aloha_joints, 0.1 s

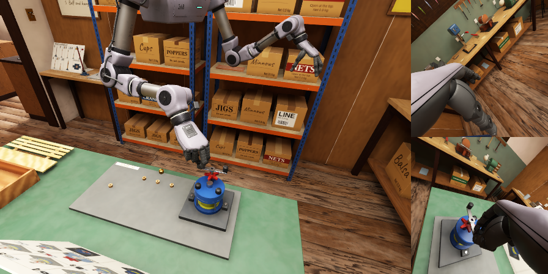R joints -19 16 112 -1 -55 31, 393 -369 182, 7 3 -100, 95 -32 6, 8, tips 15 37 124, 22 60 125, 5 59 125, -12 43 56, -28 40 51. L joints 16 13 113 12 -92 5, 531 325 354, 0 0 -100, -100 0 0, 96, tips 15 12 123, 26 -105 124, 5 -106 125, -16 -106 122, -40 -102 103. Torso joints 668. Base. Camera 679 -793 612, -45 71 -55, 83 55 4
[0.282, 0.223, 1.973, 0.208, -1.600, 0.087, 1.00, 0.015, 0.012, 0.123, 0.026, -0.105, 0.124, 0.005, -0.106, 0.125, -0.016, -0.106, 0.122, -0.040, -0.102, 0.103, -0.334, 0.286, 1.959, -0.024, -0.957, 0.538, 0.08, 0.015, 0.037, 0.124, 0.022, 0.060, 0.125, 0.005, 0.059, 0.125, -0.012, 0.043, 0.056, -0.028, 0.040, 0.051, 0.668, 0.000, 0.000, 0.000]

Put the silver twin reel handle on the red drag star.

[0.282, 0.222, 1.973, 0.208, -1.600, 0.087, 1.00, 0.015, 0.012, 0.123, 0.026, -0.105, 0.124, 0.005, -0.106, 0.125, -0.016, -0.106, 0.122, -0.040, -0.102, 0.103, -0.334, 0.278, 1.936, -0.028, -0.930, 0.537, 0.00, 0.017, 0.056, 0.117, 0.021, 0.049, 0.121, 0.005, 0.050, 0.121, -0.012, 0.042, 0.056, -0.027, 0.039, 0.051, 0.668, 0.000, 0.000, 0.000]
